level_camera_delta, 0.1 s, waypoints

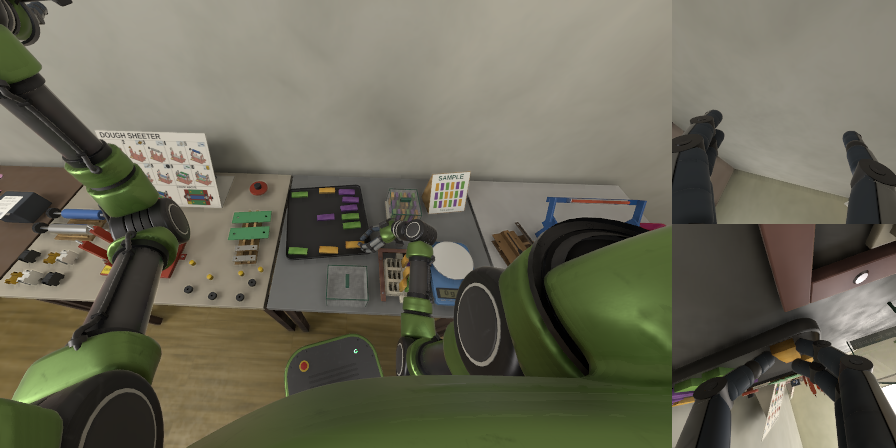R 104 759 408, -74 67 -4, -14 -22 -97, 19, tips 0 -19 144, 12 20 147, -12 15 145. L -499 54 508, -39 -28 88, -22 95 21, 126, tips 0 75 145, 12 -74 147, -12 -74 147. Base. Head -14 57. Camera 781, 0 84 54, 100 0 0

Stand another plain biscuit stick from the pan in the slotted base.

R503475494499500481485t500501500i500494498m500503501 L500500500499500500500 B500500500 E501500
